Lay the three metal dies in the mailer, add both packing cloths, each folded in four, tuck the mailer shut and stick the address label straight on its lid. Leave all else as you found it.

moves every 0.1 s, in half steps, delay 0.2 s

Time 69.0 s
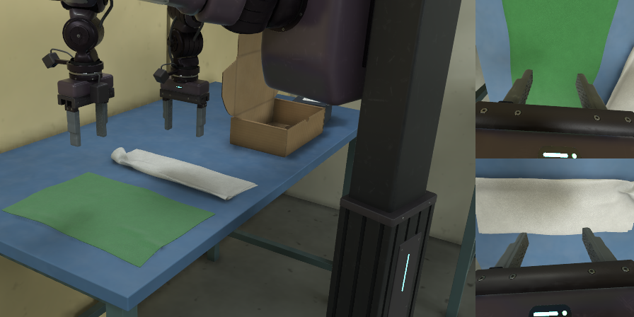C522 R472616578500600500412500547080e530518614 L427605526500600500551500586064e434514456

L504498498
R502506499
R495542496
R490578489e474542475
R489590488
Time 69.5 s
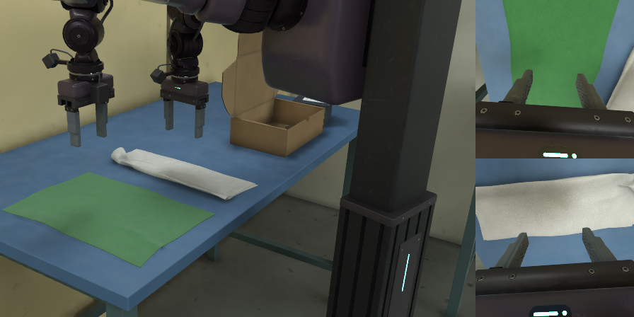C522 R472618578500600500417500556080e530519614 L427605526500600500551500586064e434514456

R490584489501498502500
R496570493
R503552496
R504528498
R503508501
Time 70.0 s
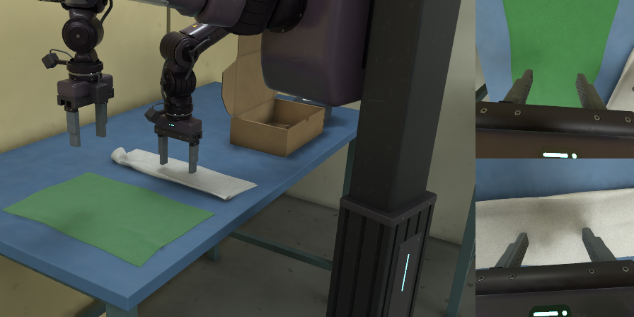C522 R469640575501600500416500555080e524531607 L427605526500600500551500586064e435514456

R503504501
R503504501500500500490
R503504501500500500490
R503504501500500500490
hold
R504504500500500500490
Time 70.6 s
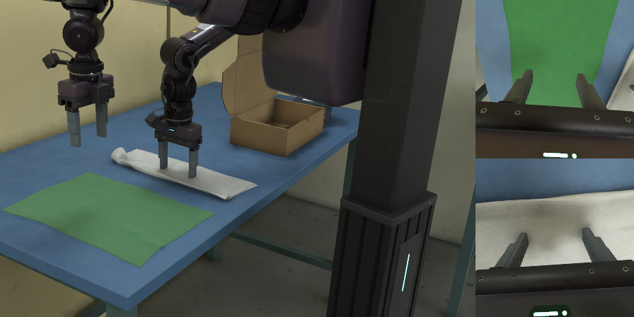C522 R469642575500600500416500555080e524534606 L427605526500600500551500586064e434514456

R504504500500500500490
R504504500500500500490
R504504500500500500490
R504504500500500500490
R504504500500500500490
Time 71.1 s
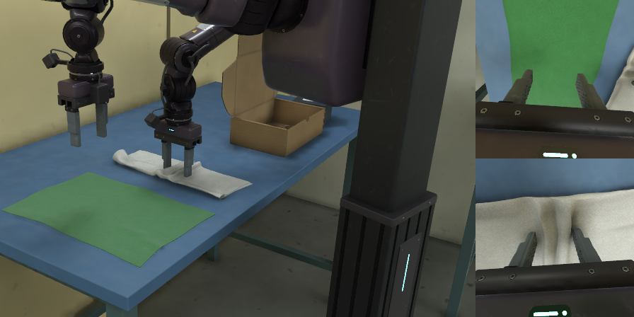C522 R469642575500600500416500555051e524534606 L427605526500600500551500586064e435514456

R504504500500500500490
R504504500500500500490
R504504500500500500490
R504504500500500500490
R504504500500500500490
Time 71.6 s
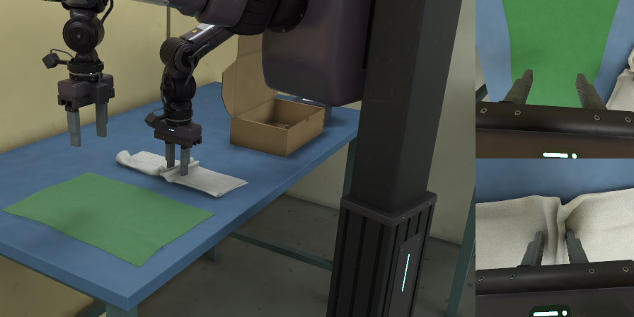C522 R469642575500600500416500555031e524534606 L427605526500600500551500586064e435514456

R504504500500500500490
R506504499500500500493
R506504499500500500493
hold
hold
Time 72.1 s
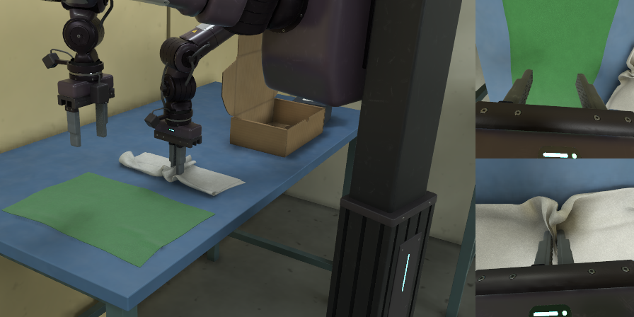C522 R469642575500600500416500555005e524534606 L427605526500600500551500586064e435514456

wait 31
R505500502
R505496502
R504496500
hold
hold
hold
R502468499
R503438501
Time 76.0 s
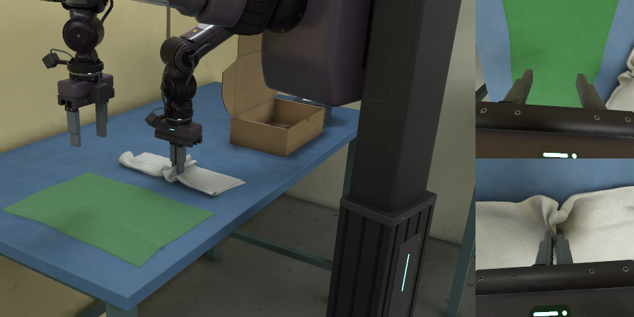C522 R469641575500600500416500555005e524533607 L427605526500600500551500586064e435514456

R503420501e505448511
R504414500
R504410498
R502410499
R503412501e508432498
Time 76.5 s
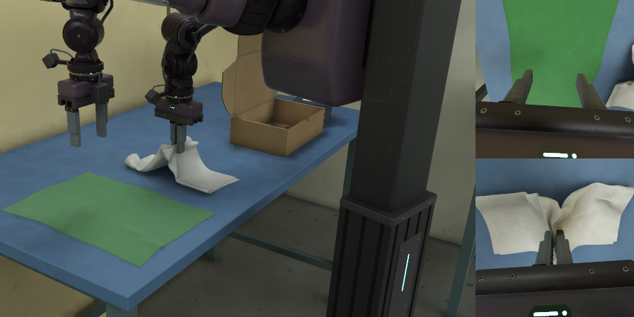C522 R469625575500600501416499555005e526523610 L427605526500600500551500586064e435514456

R504418500e504434491
R504448498e504464495
Re497492495
hold
R501500502
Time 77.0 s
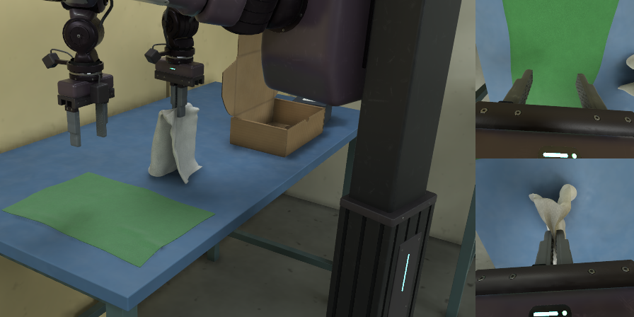C522 R469604575500600501416500555005e529509611 L427605526500600500551500586064e435514456

hold
hold
hold
hold
hold
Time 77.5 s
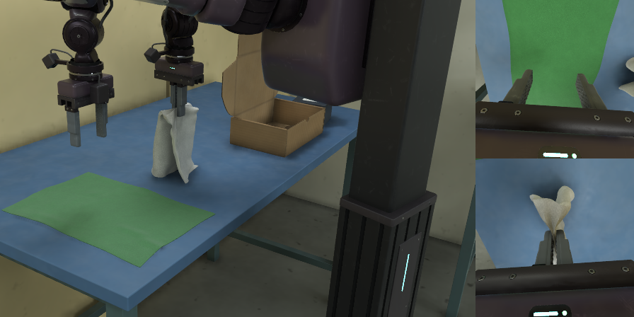C522 R469604575500600500416500555005e529509610 L427605526500600500551500586064e435514456

hold
hold
hold
hold
hold
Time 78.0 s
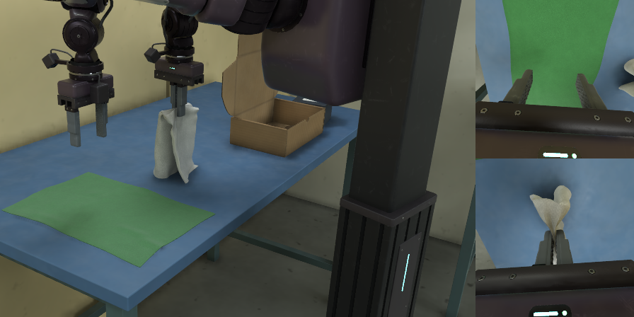C522 R469604575500600500416500555005e529509610 L427605526500600500551500586064e435514456

hold
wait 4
R522458507500514500500e517468507
R539416514500528500500e539426511
R544402516500532500500e548420511
R547406517500532500500e552428509
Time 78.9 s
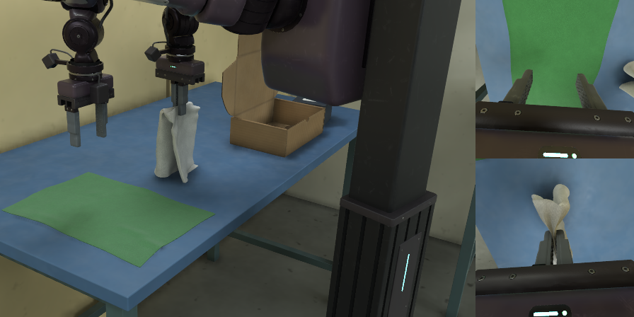C522 R470601576500600500419500558005e530506611 L427605526500600500551500586064e435514456

R550420524500534500500e558440513
R556438534500534500500e565448516
R568462549499532498500e573462523
R576482560499532498500e578482534
R581494566500532500500e582500541
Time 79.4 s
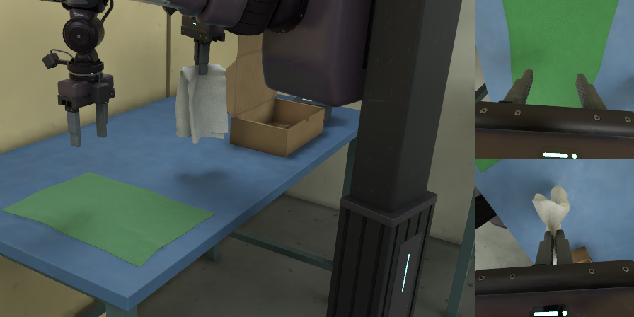C522 R481580581499600501438499578005e547487615 L427605526500600500551500586064e435514456

R582498568500532500500e585508539
R581498566500532500500e588508531
R579500567499532498500e589498515
R579500567499532498500e588500509
R578502568502530499500e584514511
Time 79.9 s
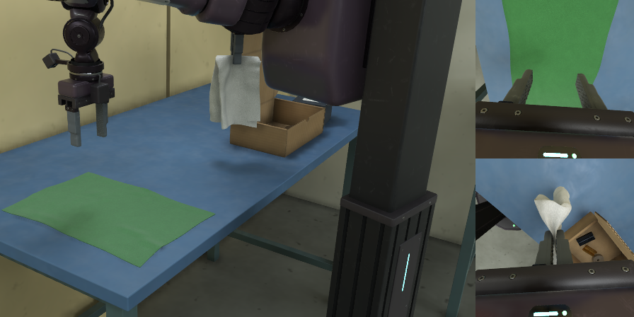C522 R504576600499600500467500595005e571486626 L427605526500600500551500586064e435514456

R570508574502532499500e576524513
R560516582500532500500e564528510
R551522586500532500500e549530508
R546526589502532499500e539530507
R543530588502532499500e530528505
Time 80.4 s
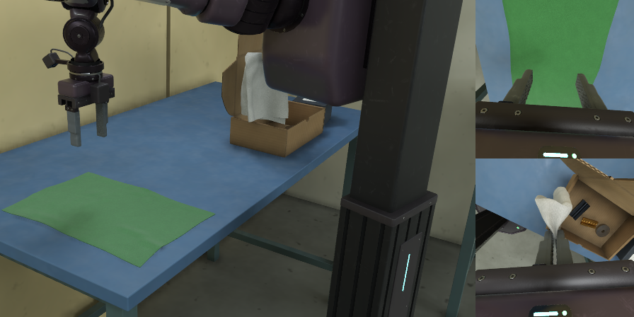C522 R523578620500600500497500600005e595490628 L427605526500600500551500586064e435514456

R541530589502532499500e527536509
R541528589500532500500e520534508
R543528588500532500500e512524505
R543528588502530499500e507518505
R541532585502530499500e501518506
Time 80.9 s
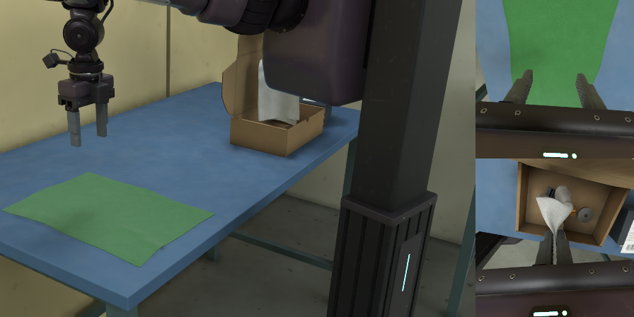C522 R534587645500600499528501596005e605499630 L427605526500600500551500586064e435514456

R533544569503524501500e496526509
R520554544503516501500e490532512
R500556504e486528512
R483554471e486530512
R474550453e481530512
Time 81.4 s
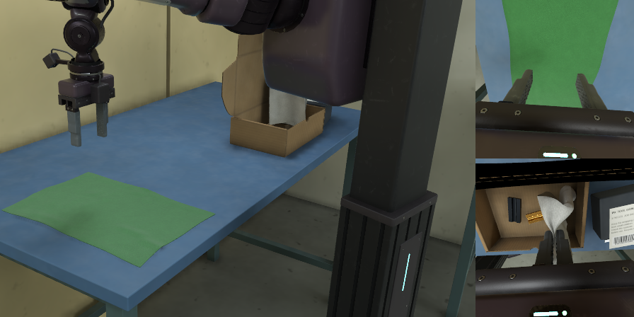C522 R544598665500600500550500587005e606506632 L427605526500600500551500586064e435514456

R471548447
R470548446
R471550447e470528511
R473550451e471530510
R475552452
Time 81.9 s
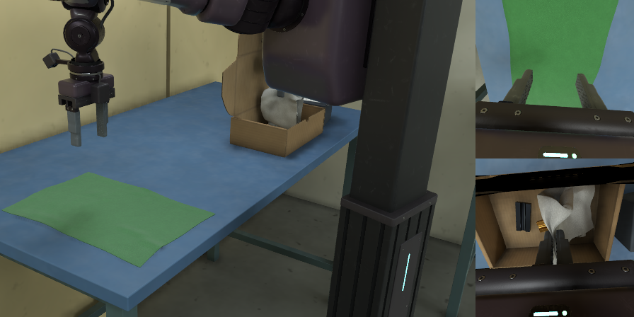C522 R537613654500600500550499586005e602513635 L427605526500600500551500586064e435514456

R476554454
R475556456e463540507
R475556456
R479552459500502500525
R487530475
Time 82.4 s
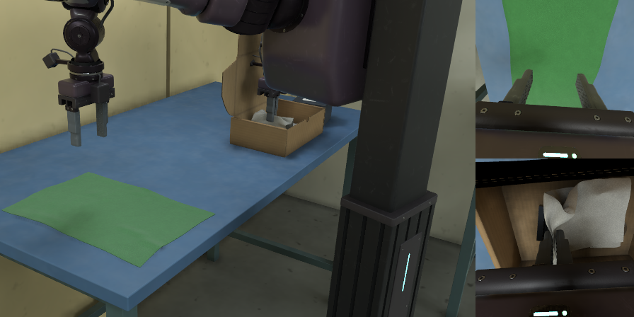C522 R529628642500600501550499586005e593521637 L427605526500600500551500586064e435514456

R496508488
hold
hold
hold
hold
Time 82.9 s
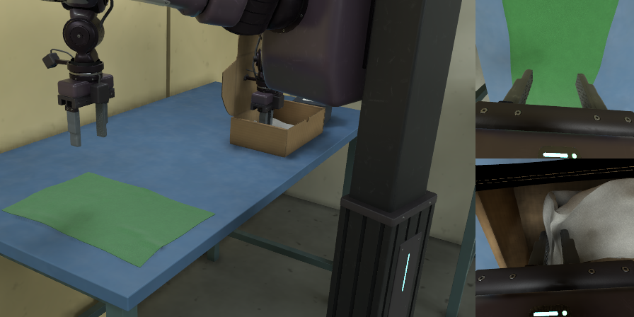C522 R526635636501600501551499586024e588525637 L427605526500600500551500586064e435514456

hold
hold
R498460487500492500500 L525500510500506500500
R495420478500484500500 L548500523500512500500
R503402483500476500500 L558500526501514502500e490484537
R512408487498470501534 L558502526501512502500
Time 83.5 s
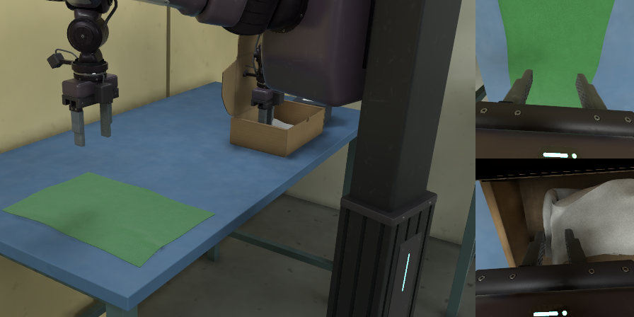C522 R525629634500600501547499588030e589524637 L431605528500600500554500584064e434514457

R502424477498466501500 L557502527502512499500
R486444460500466500500 L557502527501514497500
R465466437501464497500e447478502 L556502525500514500500
R450484420499464498500e425482502 L554502526500514500500
R446492411500466500500e416486498 L554502526500514500500
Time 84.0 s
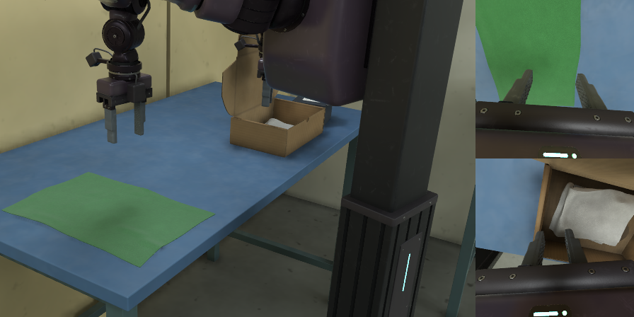C522 R524609626500600500520500598037e594515636 L446606535500600500564500577064e432511466

R446494408500466500500e411490494 L557504527500514500500
R445494414500466500500e406494487 L558502526502514499500
R440496423498466501500e410494483 L558500526502514499500
R436496441498466501500 L556502525500514500500
R431496461500466500500 L555502528500514500500
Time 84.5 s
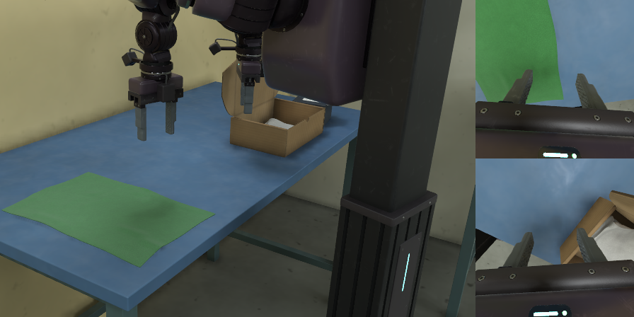C522 R508608603501600501486500599064e571511635 L461607543500600500574500568064e430509481

R424500487500466500500 L557502527500514500500
R418500506498464501500 L557502527500512500500
R413500524499464503500 L557502527500512500500e516494566
R409500538501466502500 L558502526500514500500
R407500543501466502500e434496455 L558502526500514500500
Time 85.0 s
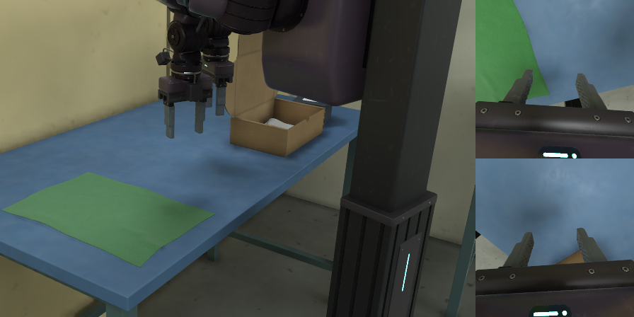C522 R487607598501600500454501589064e550511628 L476608551500600500582500558064e432509499

R407500543501466502500 L553502525502512499500
R406502544501466502500 L532500515502508499500
R413502540500462500500
R447498523501436502500
R483496506501408502500
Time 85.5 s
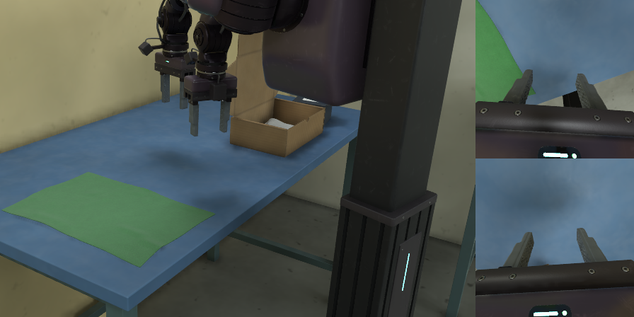C522 R463608609500600500430501572064e532511615 L488608557500600500587500549064e437508514

R504498503501394502500
R507498501501392502500
R505498502501392502500e498496496
R503500501500400500500e498510501
R502500499500440500500
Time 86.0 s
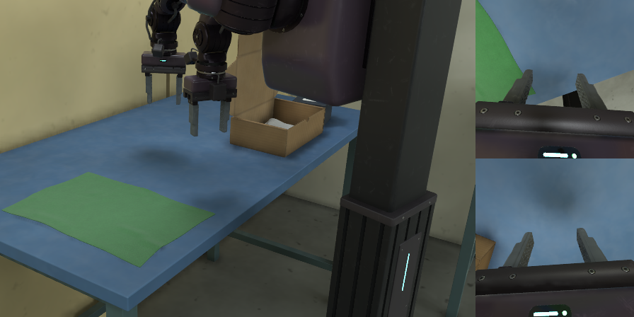C522 R456608612500600500401500486064e526508607 L488608556500600500587500549064e437508514

R504500498500480500500
hold
hold
hold
hold
